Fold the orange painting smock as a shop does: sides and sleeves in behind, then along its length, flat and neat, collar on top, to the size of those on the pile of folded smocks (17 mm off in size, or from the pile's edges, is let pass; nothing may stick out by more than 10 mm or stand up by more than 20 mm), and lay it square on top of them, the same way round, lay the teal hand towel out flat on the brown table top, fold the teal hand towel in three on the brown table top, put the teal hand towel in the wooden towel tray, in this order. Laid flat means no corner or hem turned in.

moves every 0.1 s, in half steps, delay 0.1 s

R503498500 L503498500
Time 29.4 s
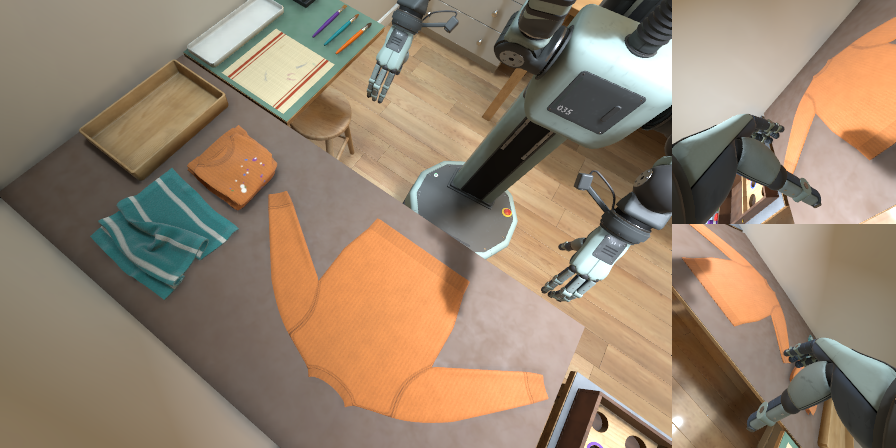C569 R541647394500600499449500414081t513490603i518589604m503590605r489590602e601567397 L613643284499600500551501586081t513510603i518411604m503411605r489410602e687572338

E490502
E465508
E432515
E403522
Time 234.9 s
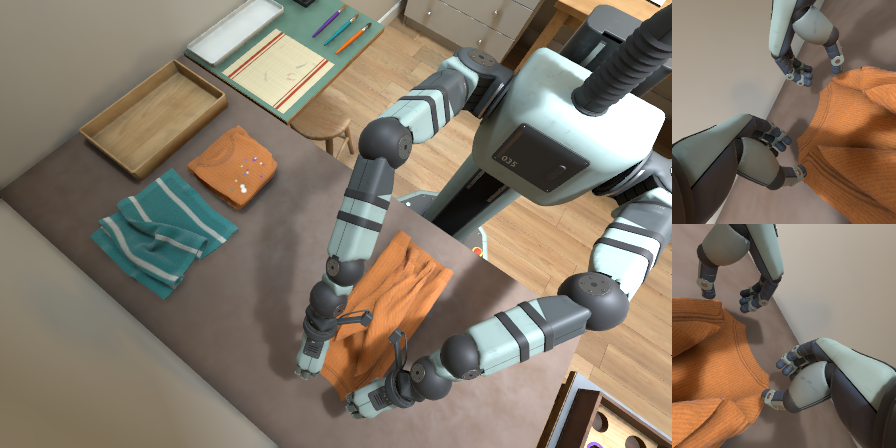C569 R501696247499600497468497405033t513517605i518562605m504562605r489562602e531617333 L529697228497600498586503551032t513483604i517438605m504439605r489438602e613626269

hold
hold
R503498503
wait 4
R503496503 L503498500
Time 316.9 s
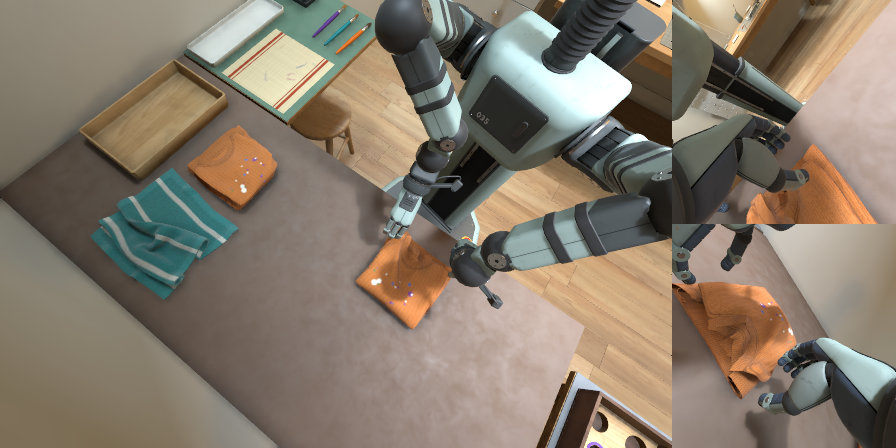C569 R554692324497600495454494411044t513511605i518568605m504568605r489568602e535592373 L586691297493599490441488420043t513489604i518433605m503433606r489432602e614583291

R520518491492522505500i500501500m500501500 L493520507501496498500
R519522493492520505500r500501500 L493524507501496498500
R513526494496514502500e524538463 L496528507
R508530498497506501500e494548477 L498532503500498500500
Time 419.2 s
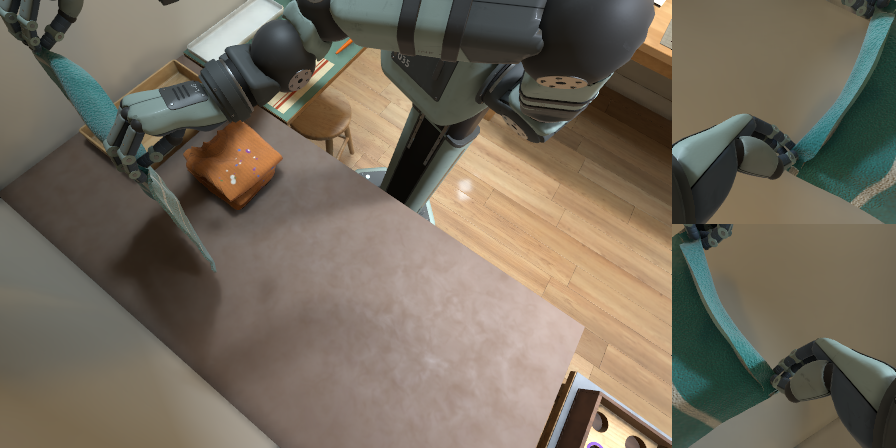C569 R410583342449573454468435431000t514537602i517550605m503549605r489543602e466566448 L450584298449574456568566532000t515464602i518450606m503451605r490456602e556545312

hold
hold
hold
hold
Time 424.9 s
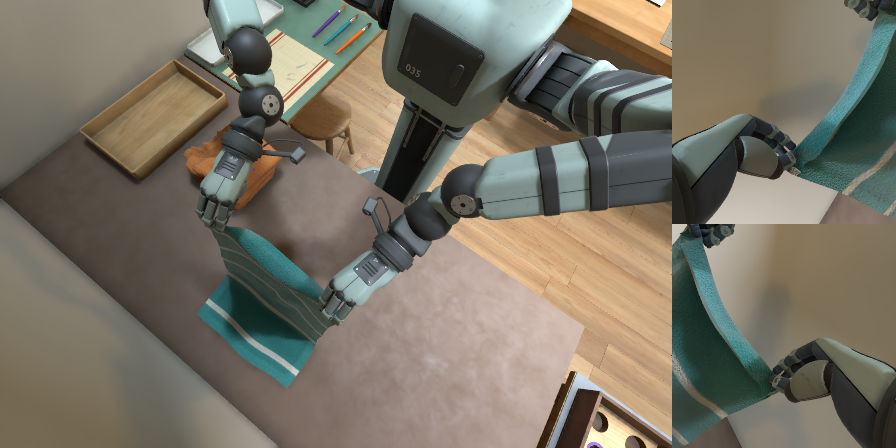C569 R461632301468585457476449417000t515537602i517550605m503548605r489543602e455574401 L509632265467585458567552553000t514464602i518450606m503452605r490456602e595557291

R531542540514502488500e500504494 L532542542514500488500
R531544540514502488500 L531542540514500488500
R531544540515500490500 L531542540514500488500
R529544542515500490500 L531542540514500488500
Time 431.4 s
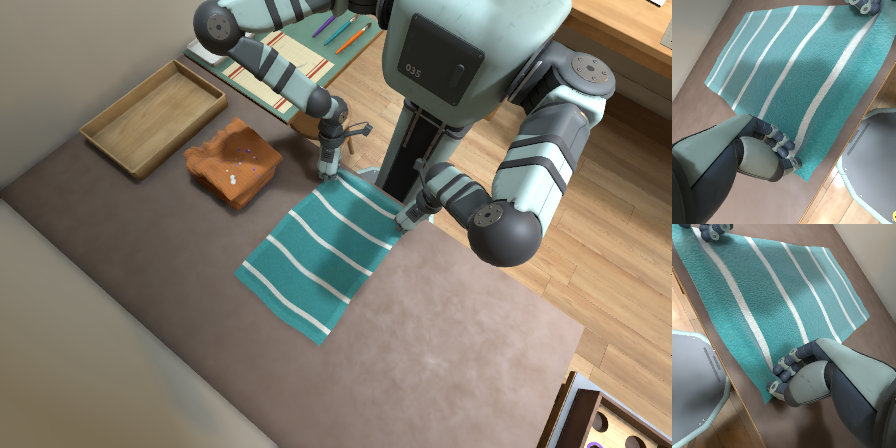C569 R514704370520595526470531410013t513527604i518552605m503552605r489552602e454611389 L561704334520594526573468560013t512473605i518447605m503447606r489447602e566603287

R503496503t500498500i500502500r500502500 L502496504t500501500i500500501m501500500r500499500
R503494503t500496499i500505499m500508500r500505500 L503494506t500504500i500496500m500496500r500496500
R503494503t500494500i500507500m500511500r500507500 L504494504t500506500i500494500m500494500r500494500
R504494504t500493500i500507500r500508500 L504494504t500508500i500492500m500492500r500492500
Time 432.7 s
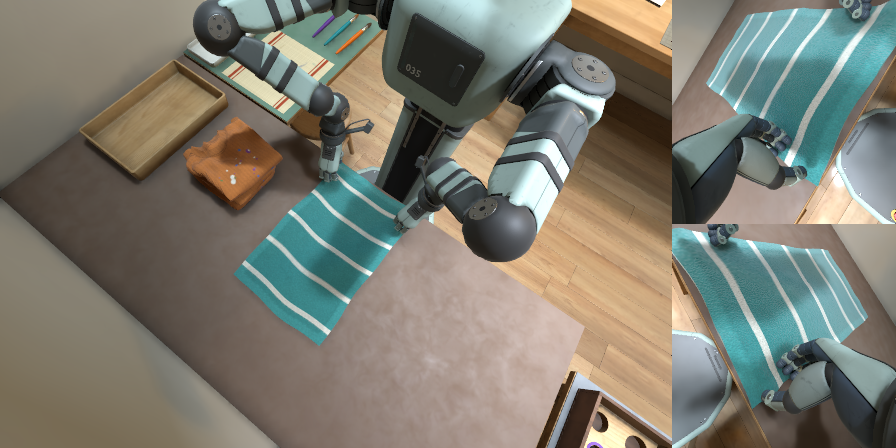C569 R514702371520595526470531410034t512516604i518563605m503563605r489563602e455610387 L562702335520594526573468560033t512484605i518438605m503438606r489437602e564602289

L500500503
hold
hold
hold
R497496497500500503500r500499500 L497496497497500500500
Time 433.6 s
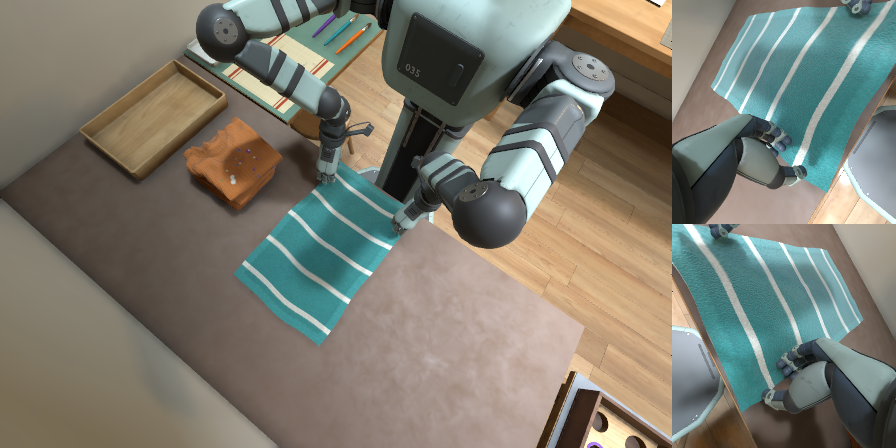C569 R512701368514595528469531410031t512518604i518562605m503561605r489562602e459607379 L559700332522595522573469561032t512483605i518438605m504438605r489438602e559598292

R455468449495504509500t500498500i500499500e486456517 L468470441492500506500
R449466446489504506500e477458542 L465466436490500510500
R448468445483504506500 L463468434488500513500
R448474445482504507500 L465474433488500513500
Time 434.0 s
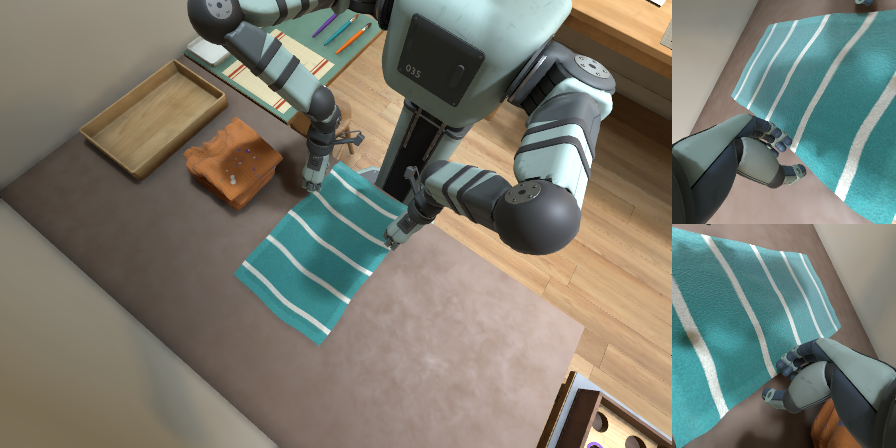C569 R500694354508598521464522409030t513518604i518560605m503561605r489561602e457596383 L550693316516598514574479564030t512482605i518440605m504439605r489439602e571586286

R448480442483504506500 L463482431490500513500
R451488436485504505500 L459490430492500511500
R453496433487504505500e492506520 L459496430490500510500
R453498433489504503500e493512507 L458498432492500509500
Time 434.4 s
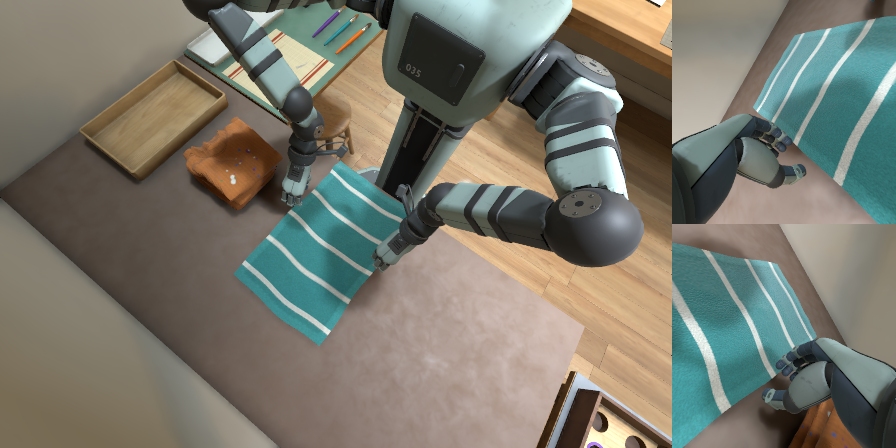C569 R488691340504599510461510409030t513518604i518560605m503561605r489561602e454595389 L541691300508599507575489565030t512482605i518440605m504439605r489439602e582583282

R452498435489504503500 L453500433493500510500
R453498433490504504500 L452500435493500510500
R455498432490504504500 L453498436493498507500
R455498432490504504500 L452498437494498506500e492510500
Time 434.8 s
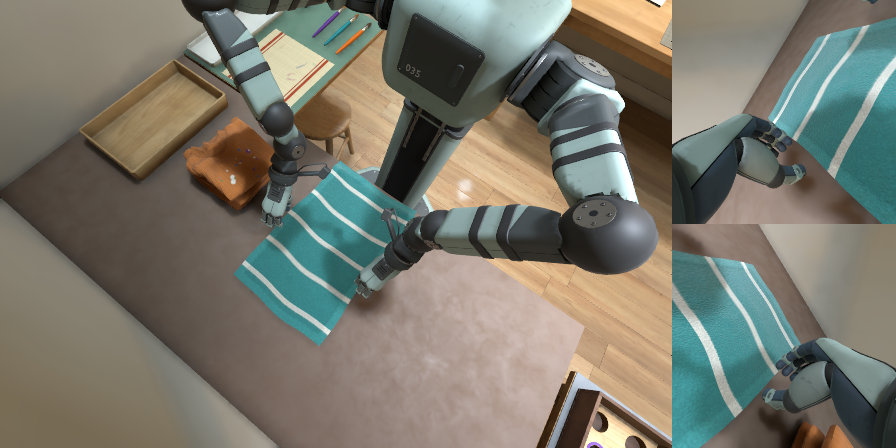C569 R478691327501600503458504409030t513518604i518560605m503561605r489561602e454595389 L531691287502600502576497565030t512482605i518440605m504439605r489439602e585584281

R456498433492502503500 L448498439494498506500e490518499
R458498432494504503500 L448498439494498506500e486518500
R457498429494504503500 L449500440496498504500
R459500427496504502500 L449502440497496503500
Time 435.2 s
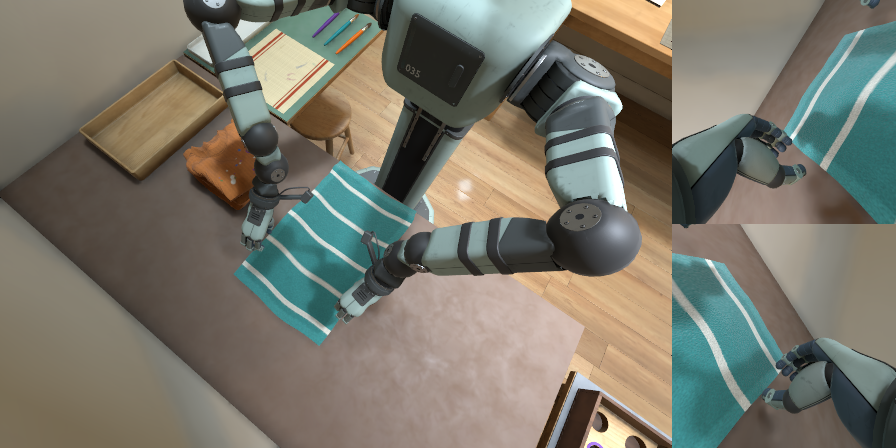C569 R466691310499600498455498411030t513518604i518560605m503561605r489561602e457598382 L518691271499600498574502567030t512482605i518440605m504439605r489439602e582588281

R460502429496506502500 L448504445
R469510440499506501500 L455512454499496501500
R478520454500504500500e523536467 L465520467499494501500
R487518468499504501500 L476518479
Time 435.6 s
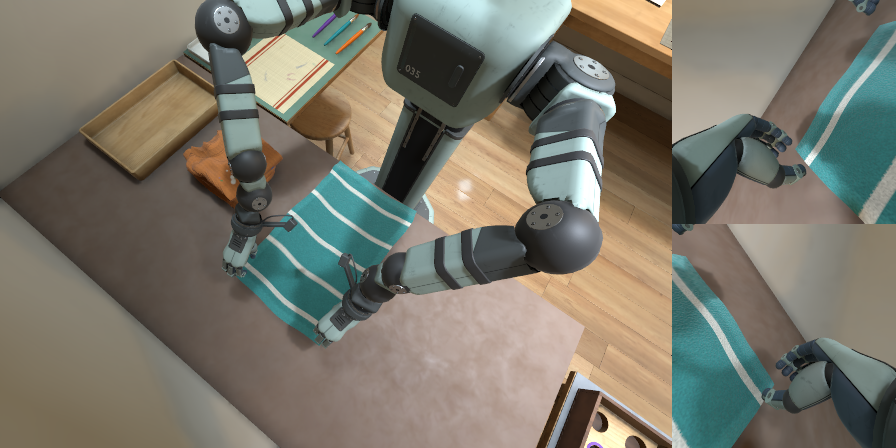C569 R458694296499600497452497412030t513518604i518560605m503561605r489561602e462602374 L508694260498600498572503569030t512482605i518440605m504439605r489439602e575593283

R493512482 L486512489499498501500
R498504493 L494504497
hold
R501498501
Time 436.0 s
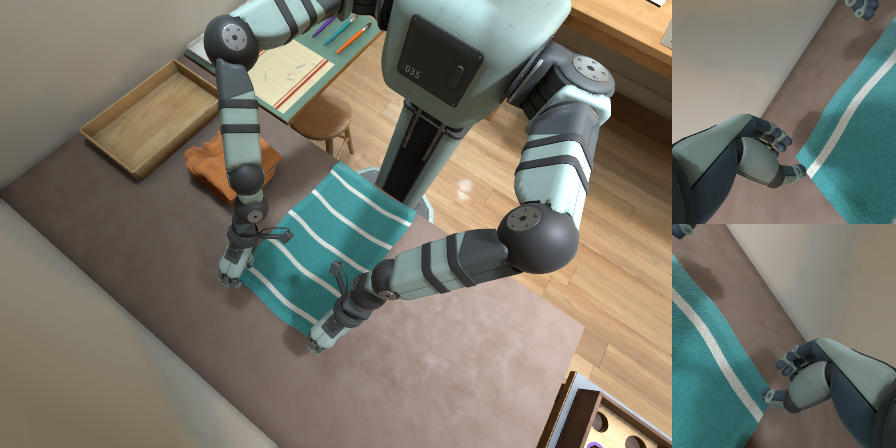C569 R457696293498600497451496413030t513518604i518560605m503561605r489561602e464605372 L506696259497600497572504570030t512482605i518440605m504439605r489439602e573595284

L501500501
hold
hold
R502502504499502499500 L501502501500498500500
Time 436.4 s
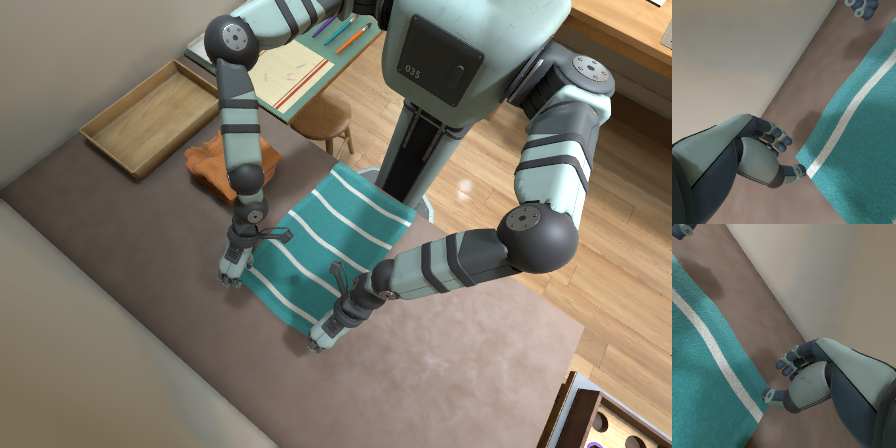C569 R457696293498600497451496413030t513518604i518560605m503561605r489561602e464605372 L506696259497600497572504570030t512482605i518440605m504439605r489439602e573596284

R500508506 L500506503
R500514508500504500500 L497512503500496500500
R499518510500504500500 L497518500500494500500
R499518510500504500500 L497520500
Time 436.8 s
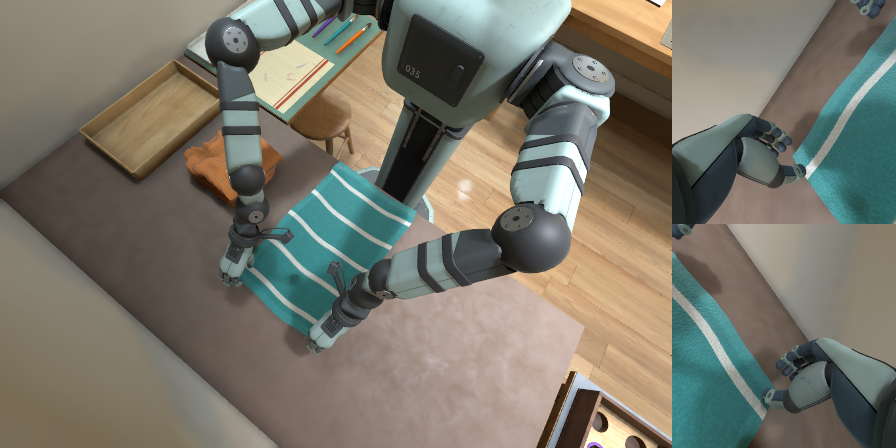C569 R457699294498600497449496414030t513518604i518560605m503561605r489561602e464606372 L505698259497600497570504571030t512482605i518440605m504439605r489439602e572597284

R497518511500506500500 L497518503500496500500
R500520511 L497518503500494500500
R499520510500504500500 L499518501500494500500
R499514507500504500500 L499514501
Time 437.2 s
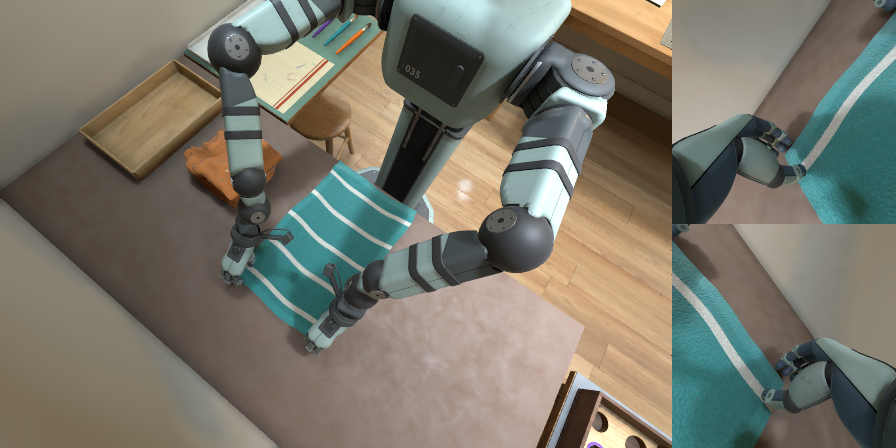C569 R457703296498600497446496416030t513518604i518560605m503561605r489561602e464609372 L505703259498600498567503574030t512482605i518440605m504439605r489439602e569601285

R500508506 L499510501500498500500
R502504504500502500500
hold
L501498501
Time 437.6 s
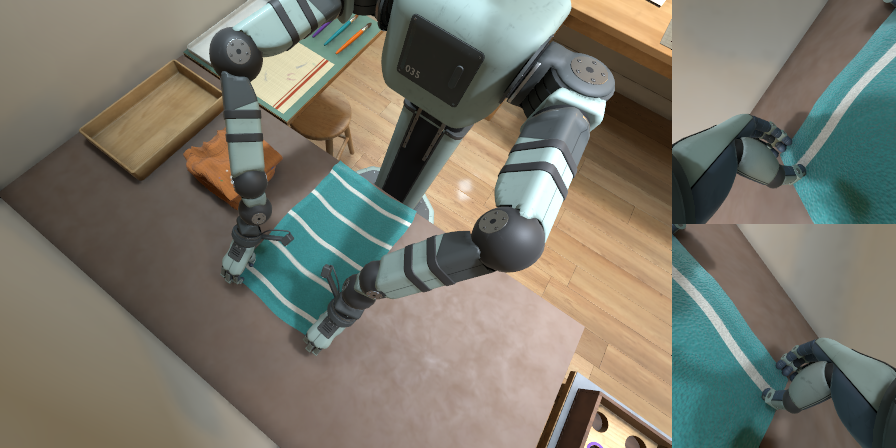C569 R456705297498600497444497417030t513518604i518560605m503561605r489561602e464611372 L504705259498600498566503575030t512482605i518440605m504439605r489439602e568604286

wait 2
R501500501 L501500501
L501502501
R501504501 L501504501
R501506501 L501506501
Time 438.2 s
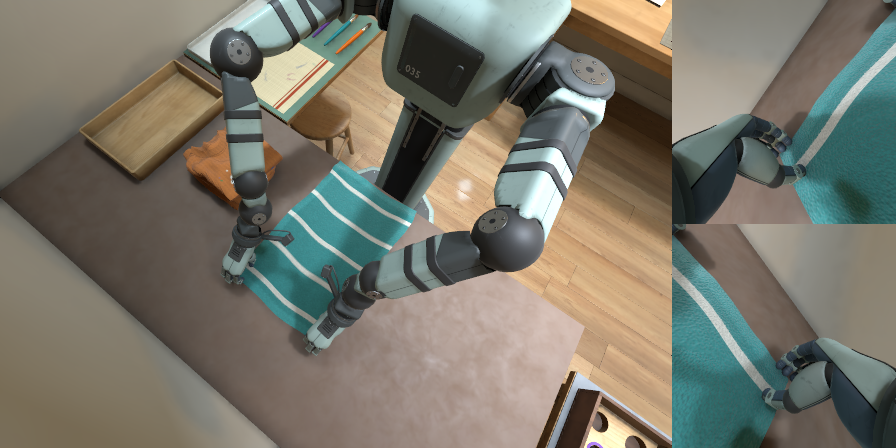C569 R456706297498600497444497417030t513518604i518560605m503560605r489561602e465611372 L504705259498600498566503575030t512482605i518440605m504439605r489439602e568604286

R501506501
R500508503 L503506503t501500500
Ri500501500
hold
L501506501
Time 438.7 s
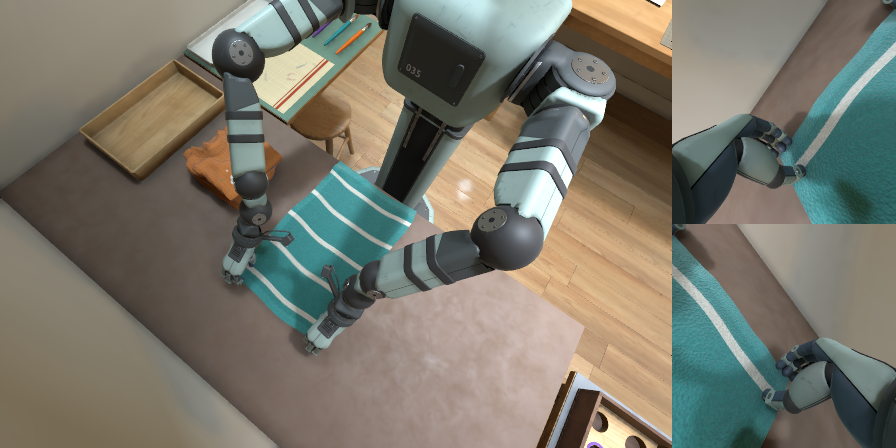C569 R456706297498600497444496417030t512518604i518560605m503560605r489561602e465612371 L504706259498600497566504575030t512482605i518440605m504440605r489439602e568605286

Rt500501501 Li500499500
Ri500501501
R499506499 L499506499
R496508496t501501500m500501500 L497506494
R491508489 L493506487
R487508485 L488506483
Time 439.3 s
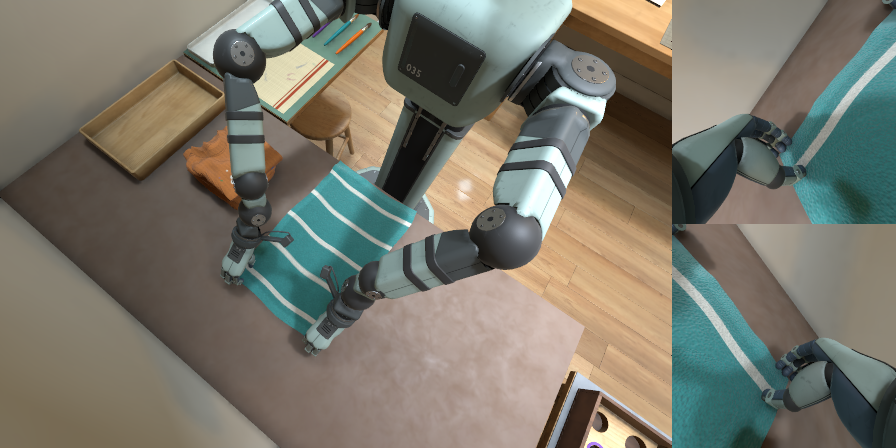C569 R456706296498600497444497417030t512518605i518560606m503560605r489561602e465612371 L504706258498600498566503575030t512483605i518440605m504440605r489439602e567605287

R485508481i499501500m500501501 L485506481
R484506479 L485506478m499499500
R484506479 L485506478t501499500
R484506479i500501500 L484506476t501498499
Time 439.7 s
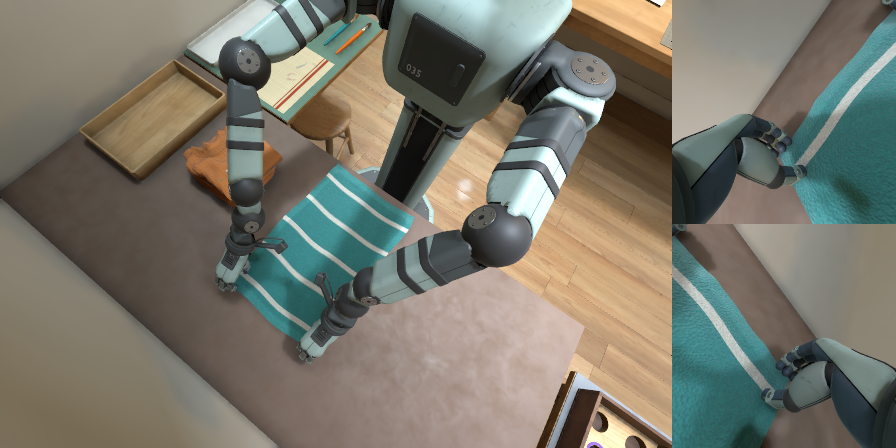C569 R453706292499600497444497417030t513518605i517560606m503560605r489561602e468613368 L500706254498600498566503575030t513483605i518440605m503440605r489439602e565607288

R484506479 L484506476m500498500
R484506479 L485506478
R484506479t500501500i501501500m500502500 L485506478500500500500
R484506479 L485506478t500499500
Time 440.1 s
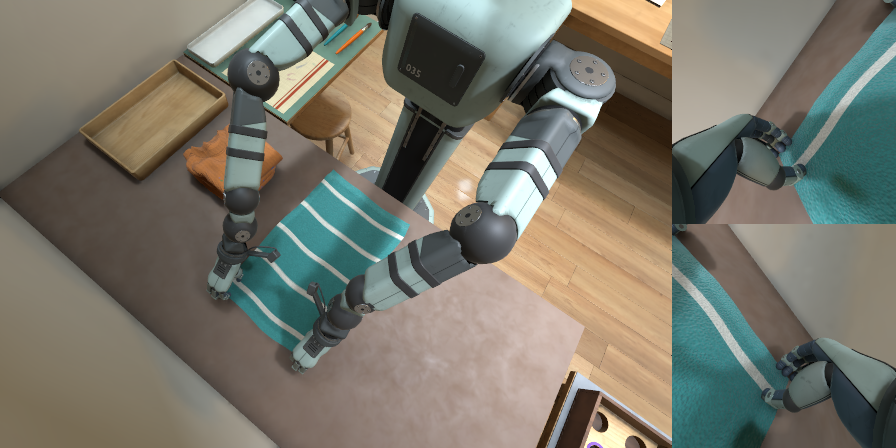C569 R448706286499600497444497417030t513518605i517560606m503560605r489561602e473617364 L496706248498600498566503575030t513482604i517440605m503439605r489439602e562612291

R485506481 L487506479t500497500i500502500m501500500r500503500
R487504482 L487506482t500492499i500505499m500502500r500505500
R490504487i500501500 L490506487t500487498i500507499m500503500
R496504493 L496506493t500489498m500503500r500504500
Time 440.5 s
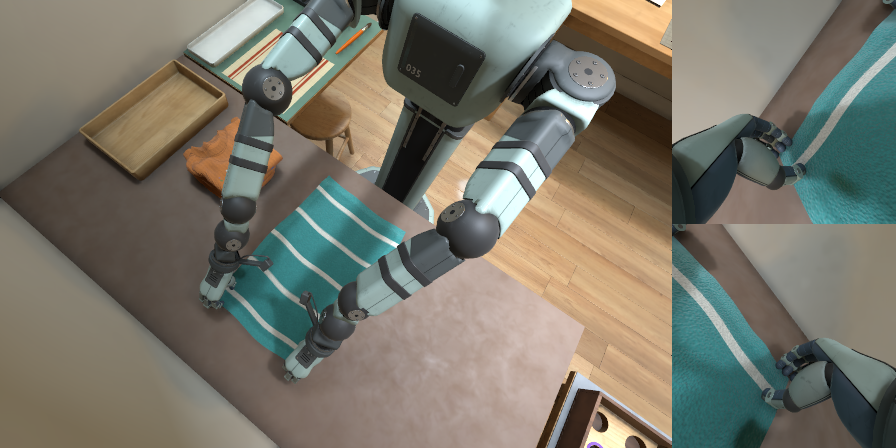C569 R445706282499600497444497417030t513518605i518561605m503561605r489561602e478621361 L493706244498600498566503575027t513480604i517442605m504440605r489442602e559616294

Lt500495499m500502500r500503500
Lt500500501r500504500
Rt500501499 L503504503t500503502i500499501
R502504504 Lt500504502m500500501
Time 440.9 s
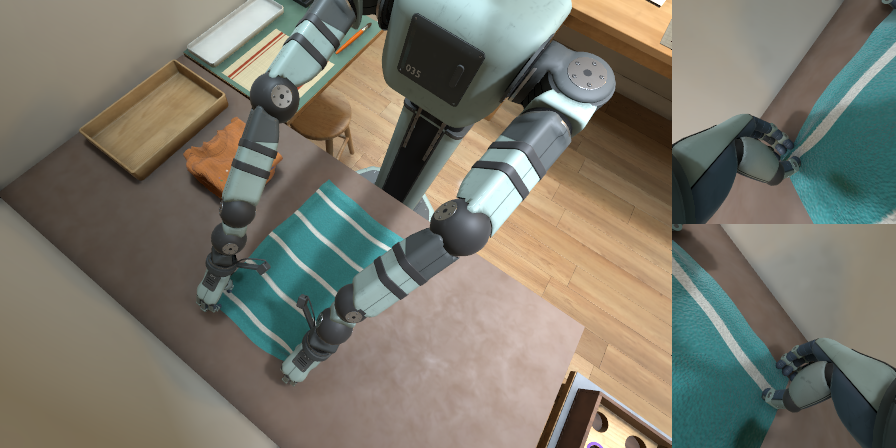C569 R444706281498600497444497417030t513518605i518561605m503561605r489561602e481622359 L492706243497600498566504575013t513472603i517447604m503444604r489447602e558618295

Lm500500501r500502500
Lm500501501r500502500
Rm500500501 Lr500502500
Rt500500501 Lr500502500
R502498504 L504502504
R502496504 L504498504
R502492504 L504492504
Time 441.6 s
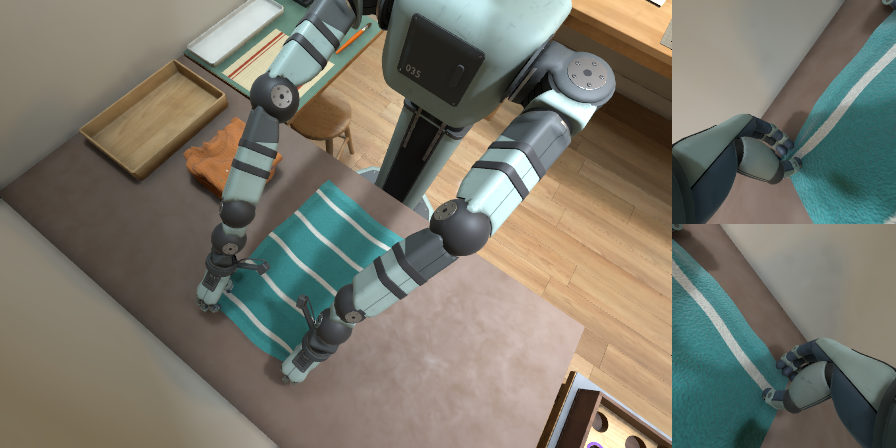C569 R444706281498600497444497417030t513518605i518561605m503561606r489561602e480622359 L492706242498600498566503575015t513473604i517447605m503445605r489451602e558618295

R503486506 L504488504t499502500
R503486506i500499500m500500499 L504486504i500501500
R502486504 L504488504
Lt500505500i500495500m500497500r500491500
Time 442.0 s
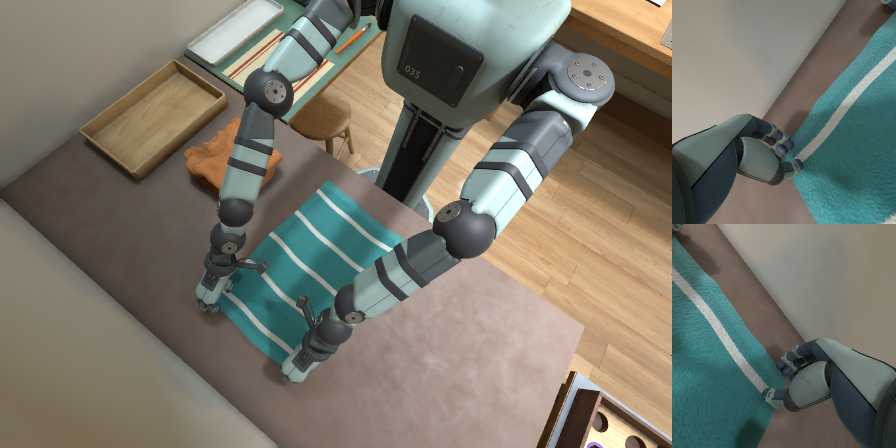C569 R444704281498600497444497417030t513518605i518561605m503561606r489561602e478619360 L492704243498600498566503575017t513475604i517447605m503445605r489451602e559615294

Lt500507500i500493500m500494500
hold
Lr500494500
hold
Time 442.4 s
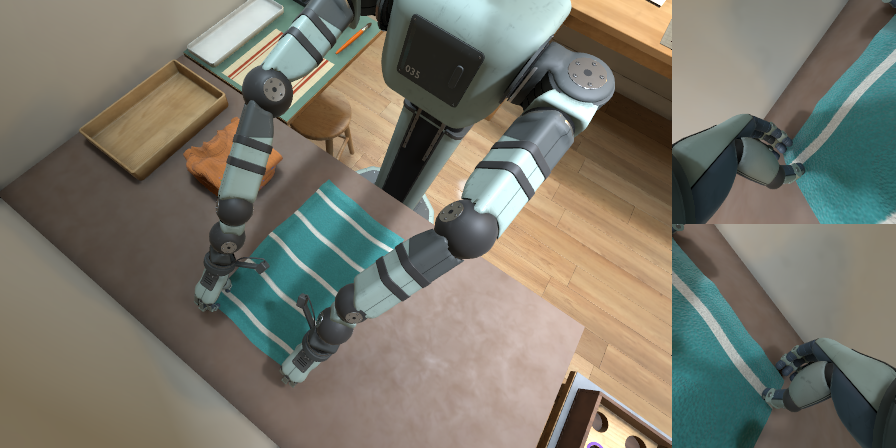C569 R444704281498600497444497417030t513518605i518560605m503561605r489561602e478619360 L492703243498600498566503575028t513481604i517441605m503440605r489443602e559614294

L503496503i500499500
R503496508
R504496510 L504496504
hold
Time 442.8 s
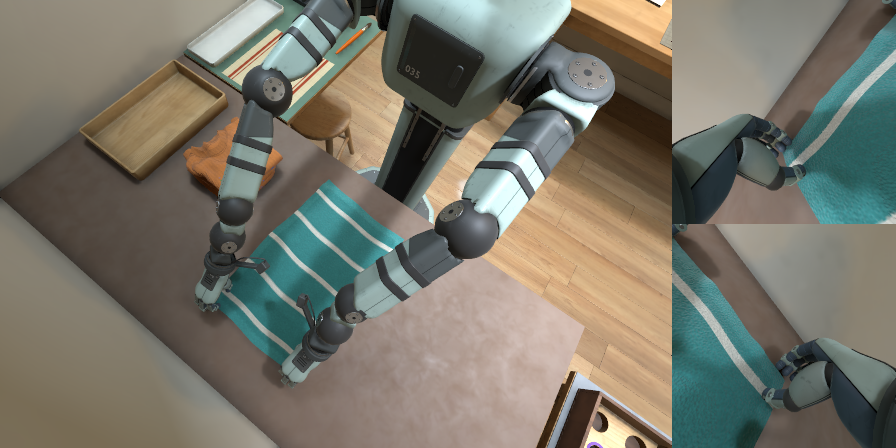C569 R444704281498600497444497417030t513518605i518560605m503561605r489561602e478618360 L492703243498600498566503575030t512482604i517439605m503439605r489439602e559614293

hold
hold
R502500504 L501500501
R502502504m500499500r500499500 L501502501t500499500i500501500m500501500r500501500
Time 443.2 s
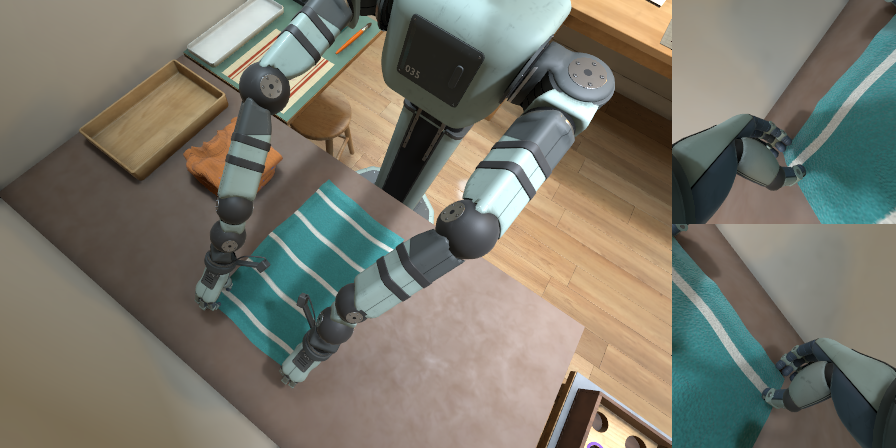C569 R444703281498600497444497417030t513518605i518560605m503561605r489561602e477618361 L492703243498600498566503575030t512482604i517439605m503439605r489439602e559614293

R503506503500502500500 L500506500t500496500i500502500
R503508503 L500508497500502500500t500499500i500501500
R503508503500504500500 L500508497t500497500i500501500m500501500
R503508503 L500508497t500501500i500499500
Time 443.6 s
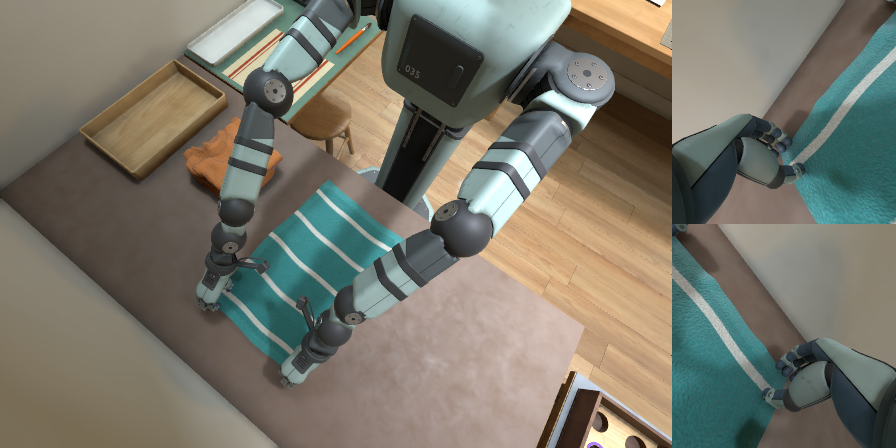C569 R444705281498600497443497418029t513518605i518560605m503560605r489561602e478620360 L492705242498600498567503574027t513480604i517441605m503440605r489440602e559617295

R502506504 L500506500
R502504504500502500500 L501506501500502500500i500499500m500499500
Rt500501500 Lt500501501
L504506504500500500500
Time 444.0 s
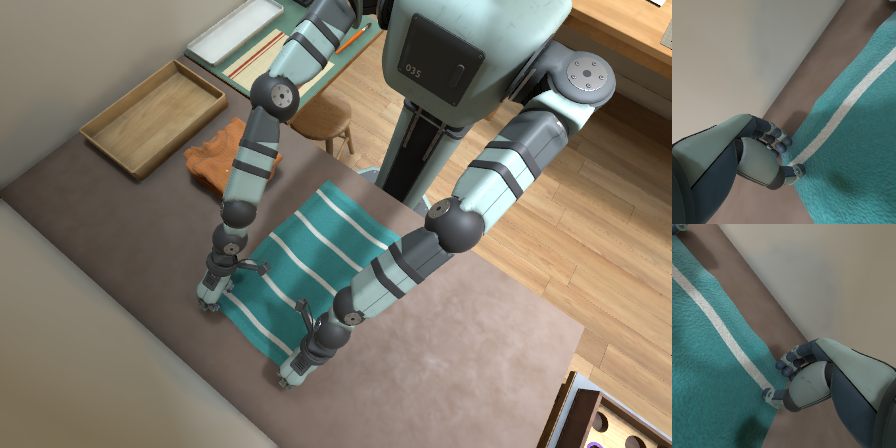C569 R444706281498600497442497419029t512518605i518560605m503560605r489561602e481622359 L491706241498600498567503574028t513482604i517441605m503441605r489440602e557621297

L504506504t500497500i500501500m500501500r500503500
Lt501491498i500504499m500503499r500506500
Rt500503500i500498500m500499501r500499500 Lt501486496i500507498m500505499
Rt501505499m500499500r500495500 Lt502482495i500510498m500505499r500504500
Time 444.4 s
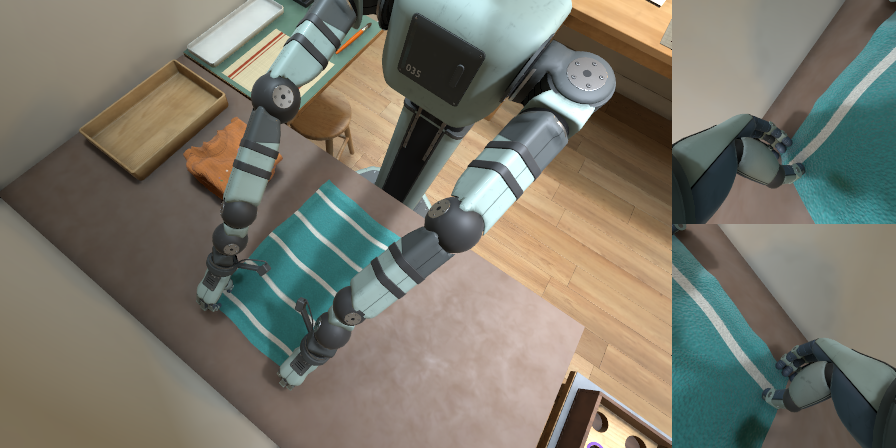C569 R444706281498600498442497419029t512518605i518560605m503560605r489560602e481622359 L491706241498600498567503574023t513478604i517443604m503442604r489444602e557621297

Rt501513497i500493498m500497499r500494500 L503502503t501486496m500504500
Rt502520494i499489497m500495498r500494500 Lm500504500r500503500
Li500504499m500503500r500503500
Rt501512496i500493498m500496499 Lt500498500i500503500m500503500r500504500
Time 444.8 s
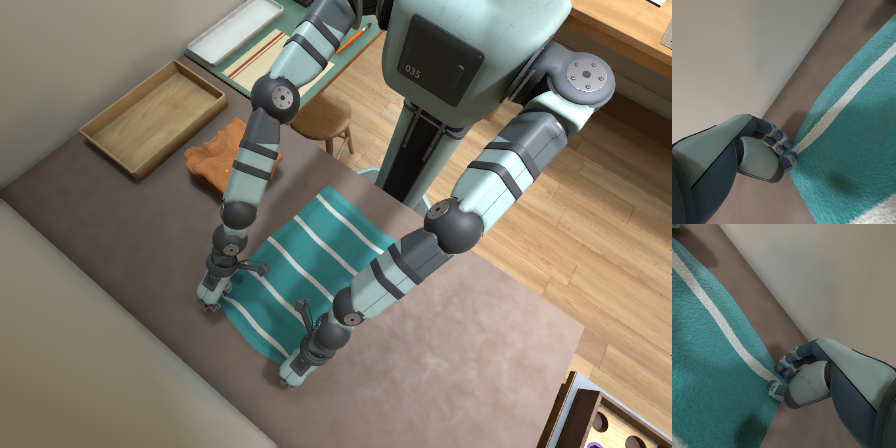C569 R444707281498600498442497419009t514532601i517552603m503556604r489554602e481622359 L491706241498600498567503574004t514465600i517450603m503448604r489447602e557621297

Ri500495499m500497500r500498500 Lt500501501i500502500m500501500
Rt500504499i500496499 Lt499503502i500500501m500501501r500503500
Rt500502500i500497500r500497500 L506502506t499504502
Rt500505499i500495499m500497500
Rr500498500 Lr500502500
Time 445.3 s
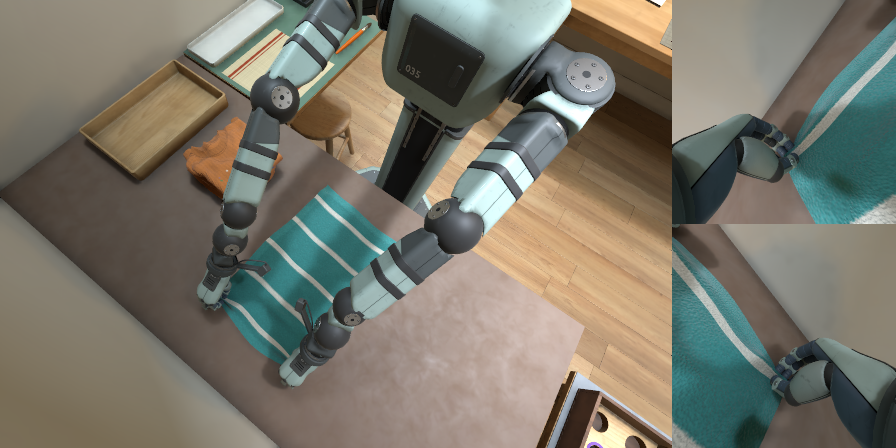C569 R444707281498600497442497419004t514536601i517550604m503553604r489552602e481622359 L491706241497600498567503574005t513467602i517450604m503449604r489451602e557621297

Rt500507498i500494499m500497500r500498500 Lt500501500m500501500
Rt501509497i500492498m500496499r500498500 Lt500495499i500503500m500502500
Rt501510496r500498500 Lt501490496i500506498m500504499
Ri499491497m500496499r500498500 Lt501488496i500508498m500504499
Rt500511496m500496499 Lt501488495i499508497m500505498r500501500
Lm500504499
Rm500495499r500499500 Lt501488495m500505499r500502500
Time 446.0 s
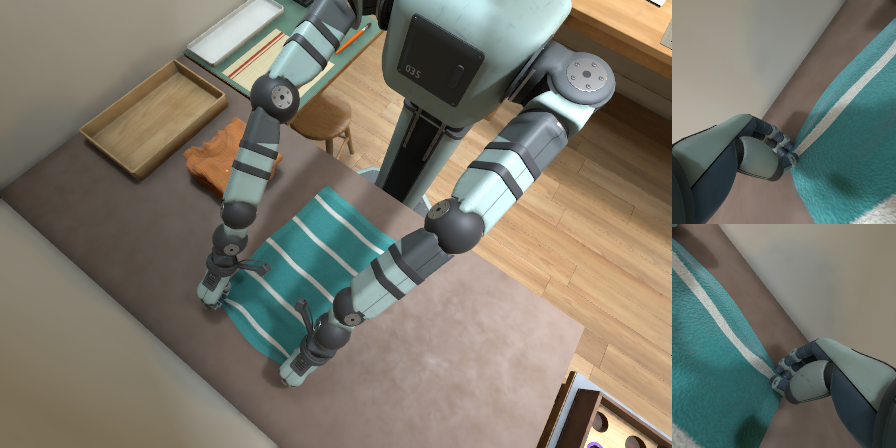C569 R444707281498600497442497419002t514536602i517550605m503551605r489547602e481622359 L491706241497600498567503574001t513466602i517452604m503452604r489454603e557621297

Rt501512495i500490497r500498500 Li500508497
Lt502487495i500509497
Rm501495498
Ri500489496 Lm501505498r500501500
hold
Rm500495498
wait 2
R504496507499500501500 L507498507500500500500
R507490510 L507492510499500501500
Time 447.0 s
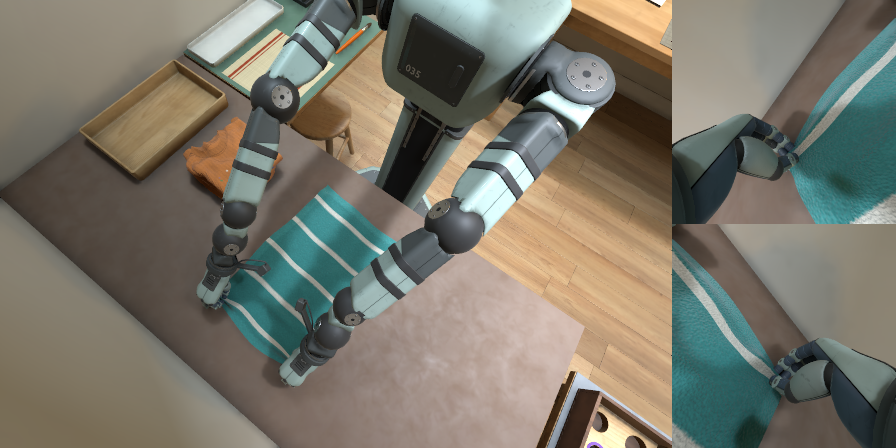C569 R444706281498600497442497419002t514536602i518550605m503550605r489545602e481622359 L491706241497600498567503574001t513466602i517452604m504452605r489456603e557621297

R506482511497500500500 L510484510
R507472513496500502500 L512472511497500503500t501486494
R509468514496500504500 L510468513496500504500
R510468513e479478516 L509470514
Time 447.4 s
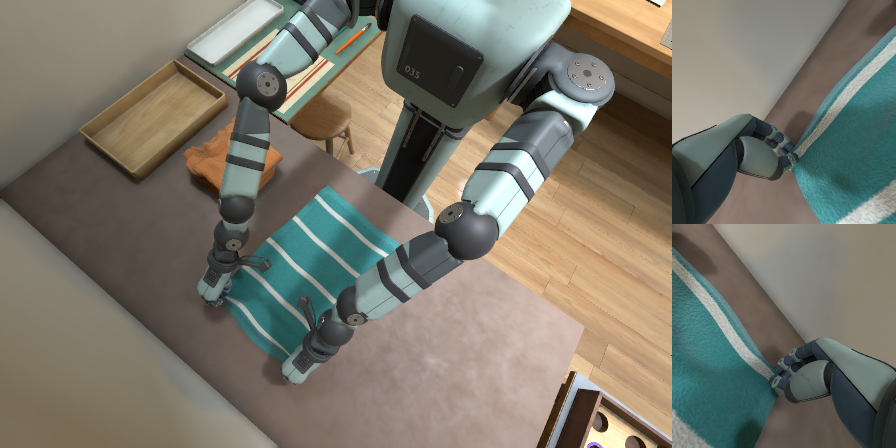C569 R445703282497600495442495419002t514536602i518550605m503550605r489545602e475616362 L492703242496600496567505574001t513466602i517452605m504452605r489456603e560614293

R507476510497500503500 L509478511496500502500e511486488
R504484507 L507484507i500510497
R503492506
L501496501r500501500
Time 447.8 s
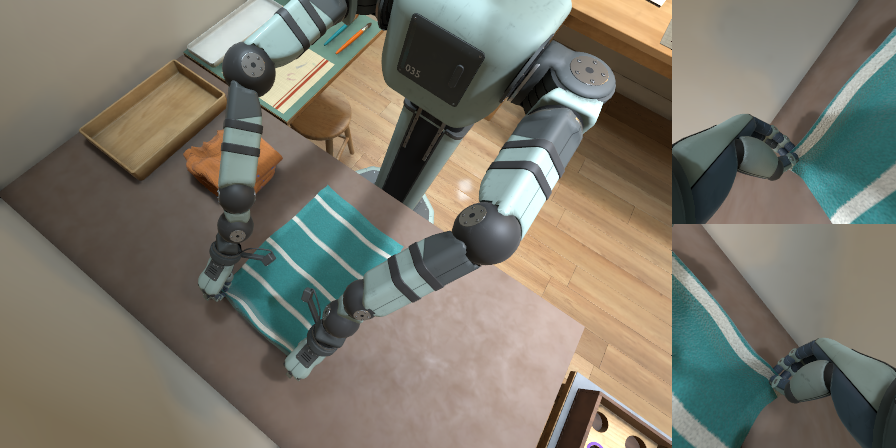C569 R446698284495600493442491419002t514536602i518550605m503550605r489545602e470612365 L493698244495600494567508574001t513466602i517452605m504452605r489456603e563608289

Lm500506498
Li499510496
hold
Lt501485494
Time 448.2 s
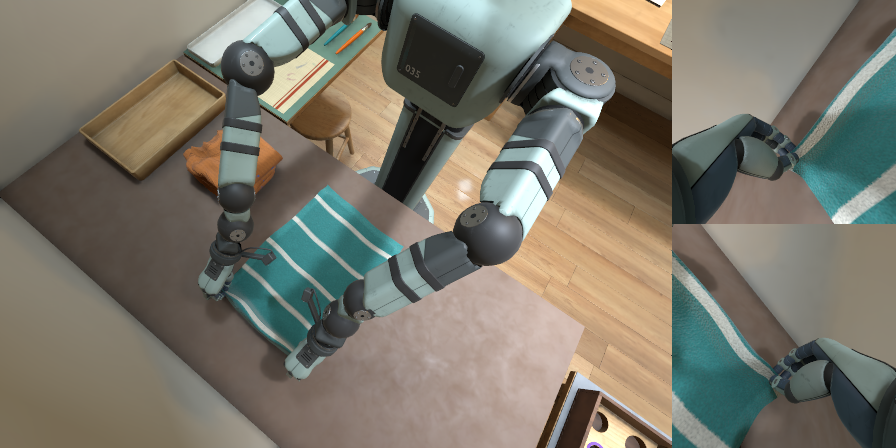C569 R446698284495600493442492419002t514536602i518550605m503550605r489545602e470611366 L493698244495600494567508574001t513466603i517452605m504453605r489457603e563607289

R501498501 Lr500501500
R500498500 L501498501
hold
Li500511496
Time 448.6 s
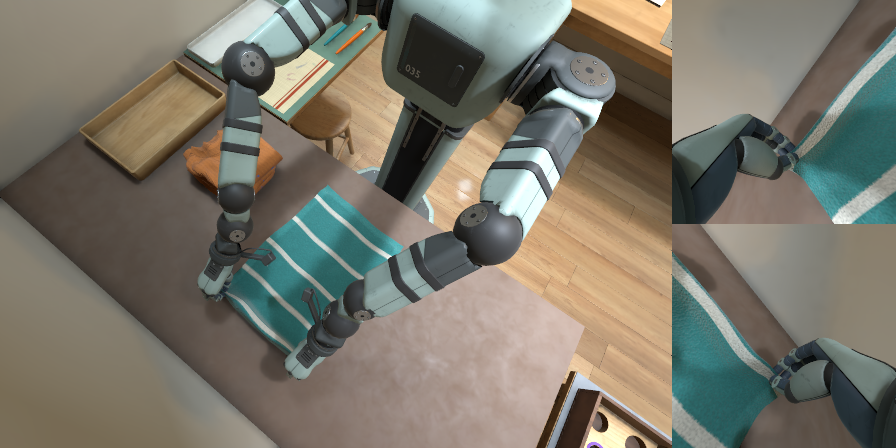C569 R446698284495600493442492419002t514536602i518550605m503550605r489545602e470612365 L493698244495600494567508574001t513466603i517452605m504452605r489457603e563608289

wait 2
Lm500507498
hold
R504496504 L503494503t502484493m500507497
R504492507499500501500 L506490506499500501500r500501500
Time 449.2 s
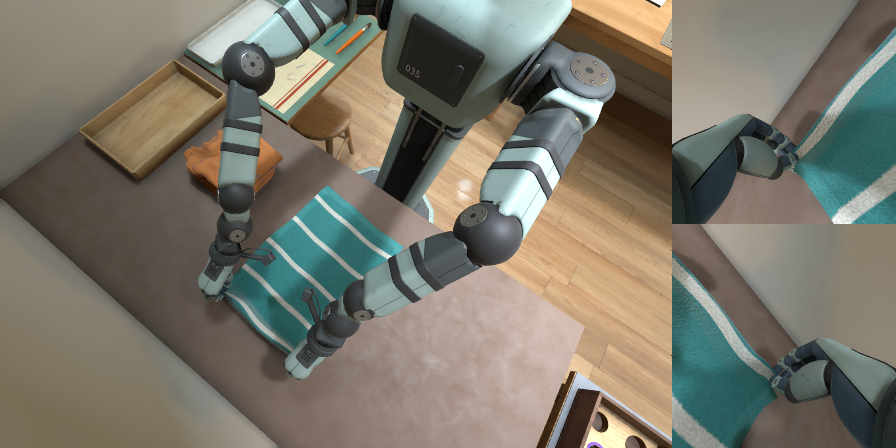C569 R446698284495600493442492419002t514536602i518550605m503550605r489545602e470612365 L493698244495600494567508574001t513466603i518453605m503453606r489458603e563608289

R506484511497500503500 L509484511497500503500
R510478515494500503500 L513478515496500504500
R515472519494500503500 L516472518496500504500
R517468525494500506500 L520468522494500506500
